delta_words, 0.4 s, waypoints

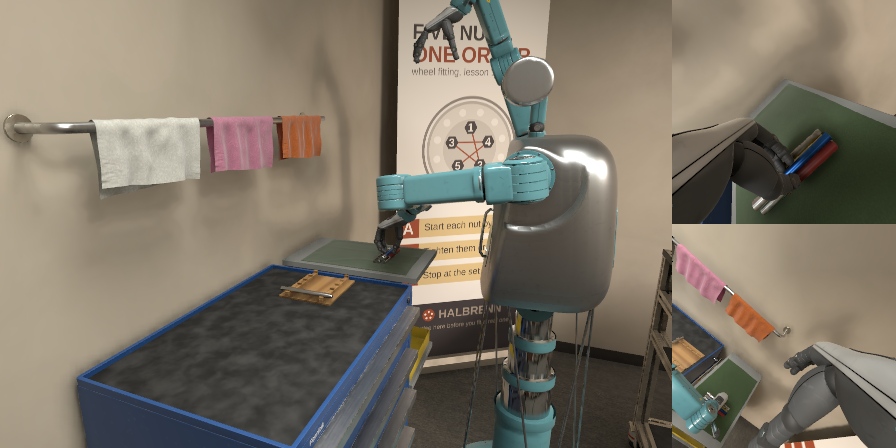R 297 -157 1382, 0 100 0, -89 0 46, 96, tips 15 -12 123, 21 106 124, 4 106 125. L 176 449 1416, 0 100 1, 88 1 -47, 13, tips 16 -33 124, 21 -62 125, 4 -61 125. Base. Camera 1439, 0 24 97, 100 1 0

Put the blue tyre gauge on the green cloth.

R right 0 L down 1 tipaway 0 open 10t500504500i500497500m500492501 B500500500
